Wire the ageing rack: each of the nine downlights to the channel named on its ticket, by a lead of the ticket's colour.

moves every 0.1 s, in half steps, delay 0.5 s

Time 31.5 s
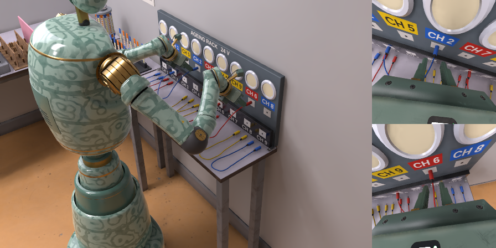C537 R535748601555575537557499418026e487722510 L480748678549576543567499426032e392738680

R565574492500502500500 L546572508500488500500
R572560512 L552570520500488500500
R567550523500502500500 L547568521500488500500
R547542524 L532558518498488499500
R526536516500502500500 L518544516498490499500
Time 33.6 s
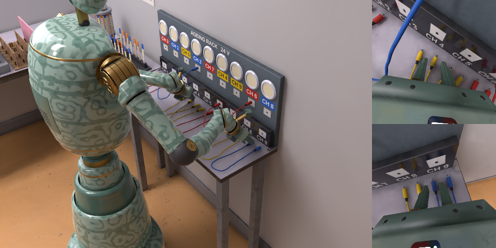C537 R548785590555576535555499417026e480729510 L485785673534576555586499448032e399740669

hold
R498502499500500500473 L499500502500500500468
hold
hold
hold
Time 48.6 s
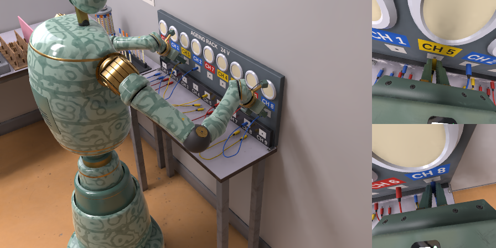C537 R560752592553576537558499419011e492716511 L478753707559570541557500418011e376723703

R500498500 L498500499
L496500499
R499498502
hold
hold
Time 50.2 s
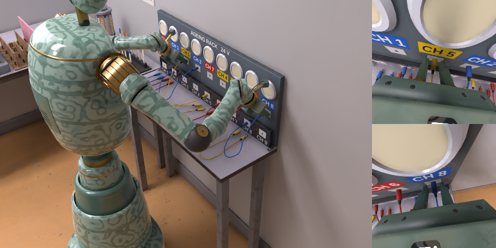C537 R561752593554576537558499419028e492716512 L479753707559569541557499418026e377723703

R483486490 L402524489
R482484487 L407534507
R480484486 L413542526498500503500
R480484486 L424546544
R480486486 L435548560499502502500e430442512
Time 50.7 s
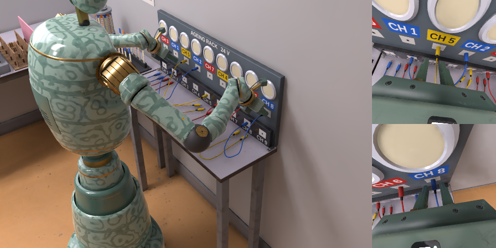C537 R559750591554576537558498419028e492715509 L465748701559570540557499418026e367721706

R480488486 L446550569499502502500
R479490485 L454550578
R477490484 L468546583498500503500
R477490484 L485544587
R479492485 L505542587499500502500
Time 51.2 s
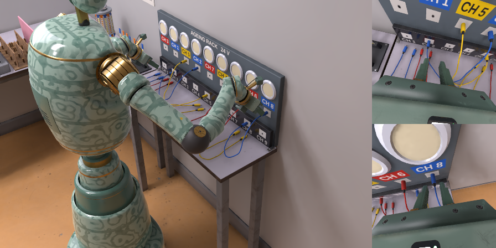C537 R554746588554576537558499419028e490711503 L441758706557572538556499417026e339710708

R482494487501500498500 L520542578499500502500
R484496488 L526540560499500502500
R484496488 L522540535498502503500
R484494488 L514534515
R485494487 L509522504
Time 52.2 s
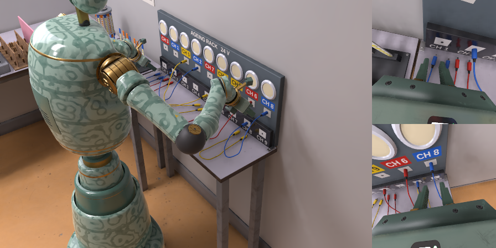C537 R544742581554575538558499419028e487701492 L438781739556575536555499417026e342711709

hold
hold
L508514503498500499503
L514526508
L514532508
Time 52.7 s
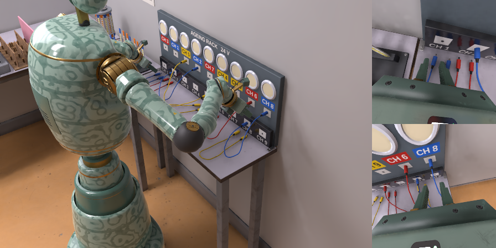C537 R541741579554575538558499419028e486698490 L438782739555576536555499417026e343711709

L511526505
L506520502
L502512501
L500506500
hold
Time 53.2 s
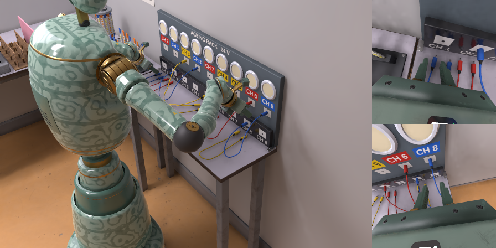C537 R541741579554575538558499419028e486698490 L440785740555576535555499417029e345713709

hold
L500500500500500500470
hold
hold
hold
L500494497
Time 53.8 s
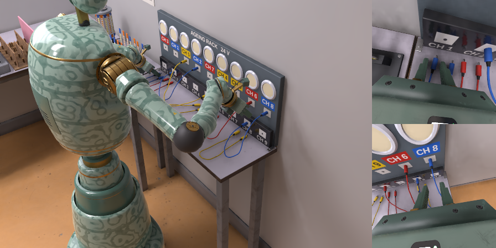C537 R541741579554575538558499419028e486698490 L441789741555576535555499417029e347716708

L495484497500498500500
L492468494
L487454491
L484450484500498500500
L481456474
L494474481500498500500
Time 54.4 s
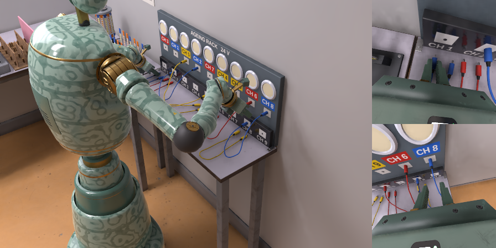C537 R541741579554575538558499419028e486698490 L441789741555576535555499417011e347716708

L516492502e515500503
L528504515500498500500e529508504
L522504513
L510502507500498500500
hold
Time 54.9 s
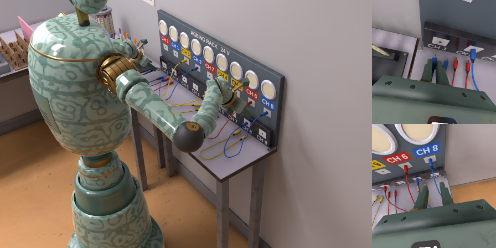C537 R541741579554575538558499419028e486698490 L437778736554576536557499418011e341710709

hold
hold
L508500506
L517498510
L521498512
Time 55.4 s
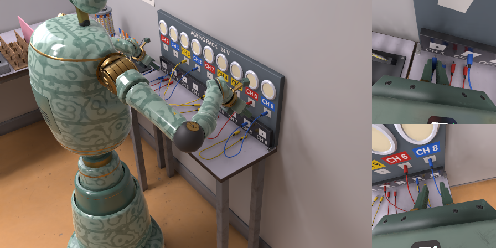C537 R541741579554575538558499419028e486698490 L442778739554576537558499419011e345711710

L519498511
L515500510
L513500509
L515498510
L518498513500500500500
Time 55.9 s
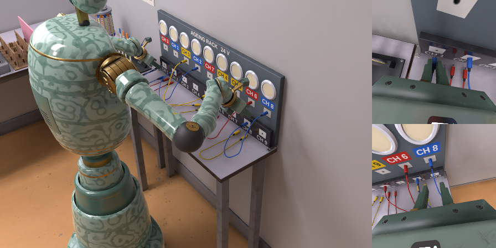C537 R541741579554575538558499419028e486698490 L444778740554576537558499419011e347712710

L520500517
L523500519
hold
hold
L510500510
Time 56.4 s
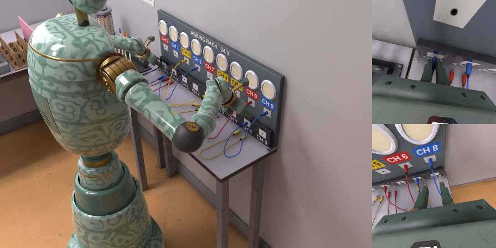C537 R540741579554575538559499419028e486698490 L447778742553576537558499419011e351713710

L504498505
L503498502
hold
hold
L503500502
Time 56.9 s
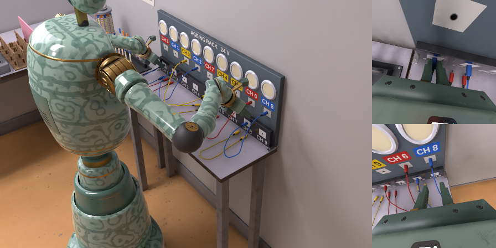C537 R540741579554575538559499419028e486698490 L448778743553577536558499418011e352713710

L502500501500500500500
L500500500
L500500500500500500513
hold
hold
hold
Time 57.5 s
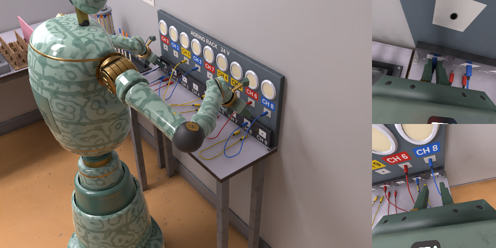C537 R541741579554575538558499419028e486698490 L448778743553576537558499418011e352713710

R499500502500500500511 L498498499
R491504509500498500500 L497494498
R482510522500496500500 L493492495
R469520540500494500500 L492490494500498500500
R457528553502494501500 L491490496
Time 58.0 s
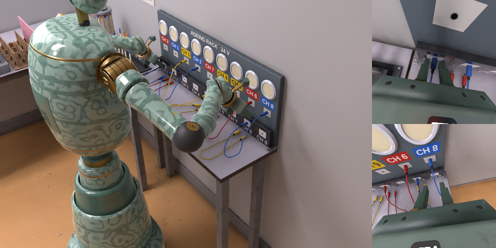C537 R541741579554575538558499419028e486698490 L448778743553577536558499418024e352713710

R448534566501494498500 L490490493
R441538576501492498500 L490490490
R438540581500492500500 L489486485
R439540582500494500500 L488486482
R439542582500494500500 L488486479500498500500
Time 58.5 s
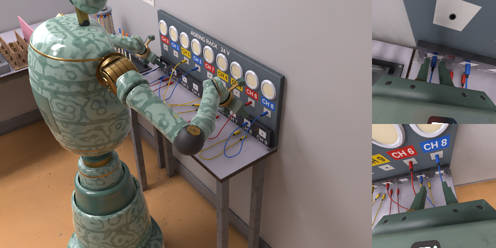C537 R535745586552575540561499421039e486706495 L447776742553576537558499419024e350712710

R444542583500494500500 L486488478
R450546584500494500500 L489492477
R461550583500492500500 L495500477501500498500
R495560573500492500500 L499508477
R527570556502494501500 L500510476
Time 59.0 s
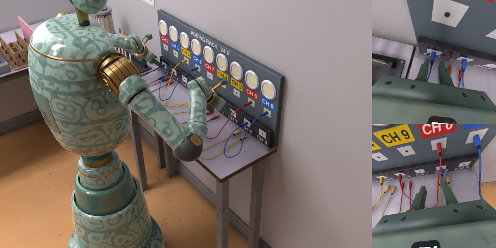C537 R520756607550575543566499425039e484727512 L444773738553577537559499419024e346710710

R526574546502494501500 L503510475
R505566541500492500500e498508533 L505514476500498500500
R487542540500492500500 L506526487
R480518535500494500500 L510536497500498500500
R483506524500494500500 L509530501500498500500
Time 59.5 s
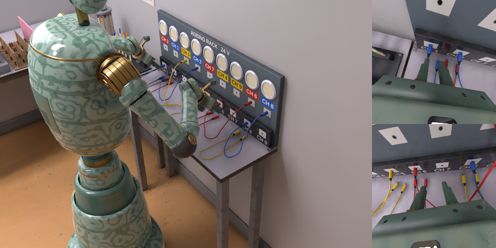C537 R515771627548575545570499429039e480737530 L442774732553576538559499420024e344711709

R490502515502494501500 L503516502
R494500505 L500506503
R496500502500498500500 L500502500
R497500500500498500500
hold
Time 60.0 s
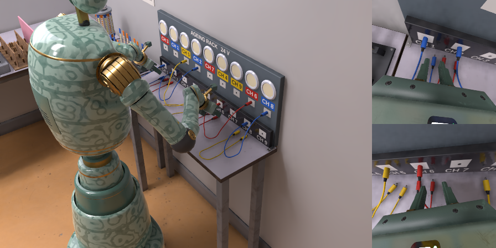C537 R513781636545575548574498433039e479739538 L444780729552576538560499420024e346715708

hold
hold
hold
hold
hold
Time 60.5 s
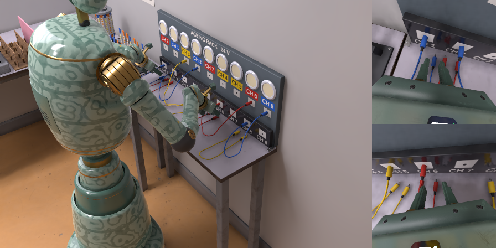C537 R513781637544575549575499434039e479739539 L445781730552576539561499421024e348717707

R497504500500510500488
R497510500500520500500
R499514502500526500500
R503516502500526500500 L500502500
R506516502500526500500 L507514505500498500500
R506516502500524500500 L511528508
R506516502500518500500 L511530508
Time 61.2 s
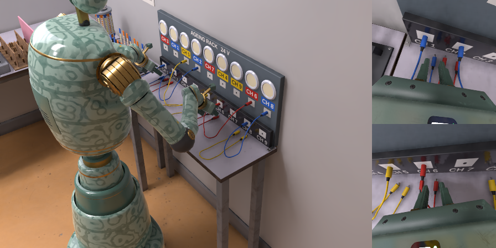C537 R512782638546575547572499431027e478740539 L445781730552576539561499421024e348717707

R508514503498512499500 L507526505
R508512503 L503520502501498498500
R506510502501502498500 L502514501
hold
R500504500 L500500500
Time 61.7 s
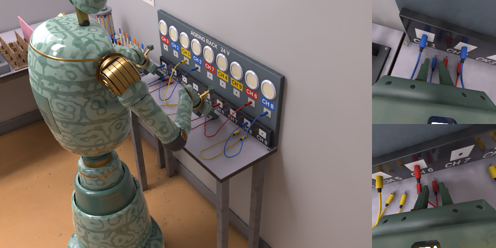C537 R514786638555575536555500416027e470745547 L447786731552576539562499421024e350720706

hold
R500500500500500500473 L500500500500500500476
hold
hold
hold
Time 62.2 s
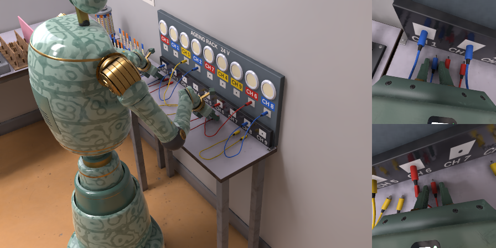C537 R515789639557575535552500415027e470745549 L447789732552576540562499422024e351722705

L500498500
R491498496 L497490498
R478496487 L495480497500502500500e493482510
R460492477500498500500 L493464493
R447488467e482510463 L493452490500502500500
R448470470500496500500 L495442487
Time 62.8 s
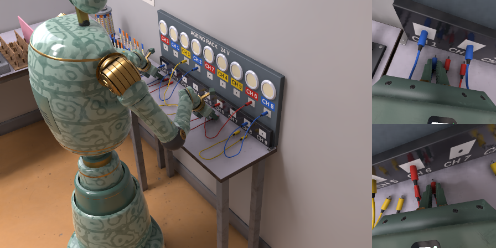C537 R515789639557575535552500415011e470745549 L447789732552576540562499422011e351722705

R461450475 L502434484500502500500
R486434482 L508430479
R508432481497498500500 L513430475500502500500
R539454473 L520430472
R563486464500498500500e542474461 L525432471500502500500
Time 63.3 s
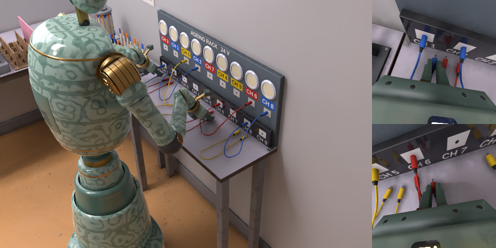C537 R506787633556575535553500415011e466747541 L446781730552576539561499421011e348716707

R575512463 L531434470
R576522468500498500500 L536440477
R563520488500496500500 L539460493500502500500
R547512506 L537482509
R528506513 L528496513500502500500
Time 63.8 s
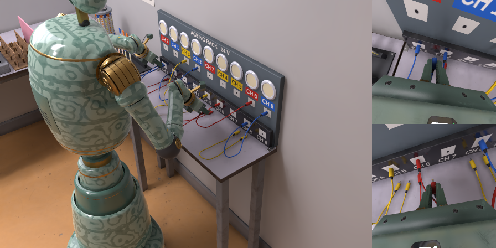C537 R507773627555575536555499417011e469745536 L449763724553576539560499420011e349712710

R514502508500498500500 L514500508500502500500
R505500503 L505500503
hold
hold
hold
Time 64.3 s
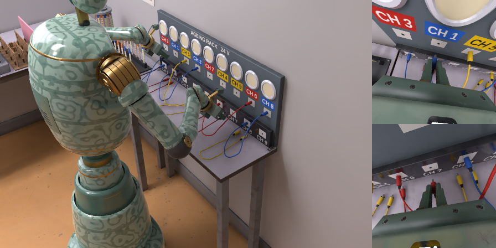C537 R524777624554575537557499418011e476741534 L458753721553576538559499419011e358713711

R507498505501500498500 L507500505
R514498512 L515502510
R517500514 L519502511
R516498512 L516500512e515496503
R516498509501500498500 L513498509
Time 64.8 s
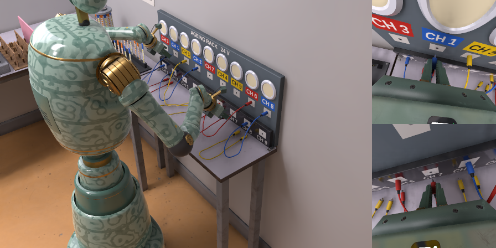C537 R525778625554575538558499418011e477740534 L459753722553576537558499419011e358713711

R513498509 L513498509
R515498510 L513498509
R516498512 L516500512
R520498514 L520500514
R522498518 L523500516
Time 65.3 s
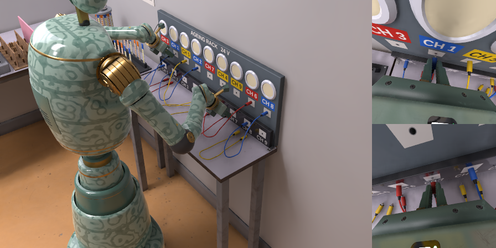C537 R529778628554575538558499418011e478740537 L463753725554576537558499419012e362713711

hold
hold
R510498507 L508500506
R503498502 L502500501
R502498501
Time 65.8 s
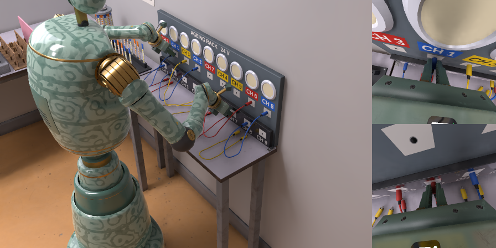C537 R531778629554575537558499418011e479739540 L465753726553577537558499419011e365713711

L502500501
hold
hold
R500500500500500500500 L500500500500500500500
hold
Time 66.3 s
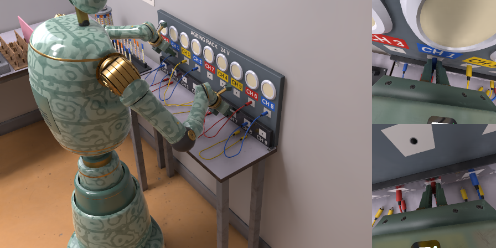C537 R531778629554575538558499418011e479739539 L465753726553576537558499419011e364713711

hold
hold
R500500500500500500517 L500500500500500500521
hold
hold
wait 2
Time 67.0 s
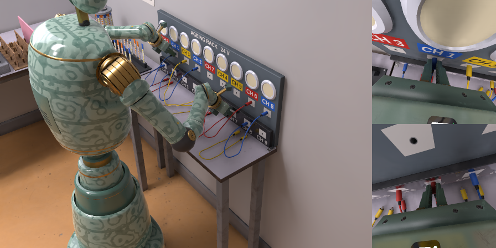C537 R531778629554575538558499418011e479739539 L465753726553576537558499419011e364713711

hold
R497494498 L497496498
R489486492 L489486492500504500500
R475476490500502500500 L474474484500506500500
R455466498500504500500 L455464478500506500500
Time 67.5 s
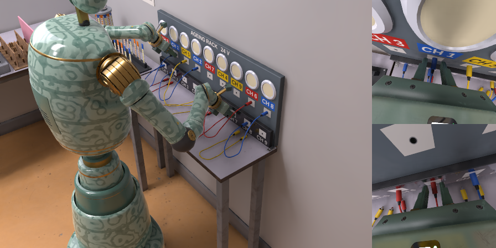C537 R531778629554575538558499418028e479739539 L465753726553576537558499419032e364713711

R441464514 L437468478500506500500
R436474535 L422480482500508500500
R437484551500502500500 L419504486500508500500
R437492558500504500500 L427534492500506500500
R437496561e468514563 L446560496500506500500
